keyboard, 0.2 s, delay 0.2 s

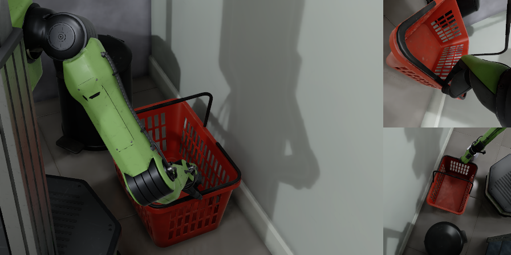R 68 1357 1261, 51 86 6, -24 8 97, 1, tips 15 36 124, 16 59 125, 7 44 69, -10 40 61. Camera 1603, 2 66 75, 100 -4 0

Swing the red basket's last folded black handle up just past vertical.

> r6 s1 q1 l1 x1 index 0 1 1 middle 0 0 -1 ring 0 1 -1
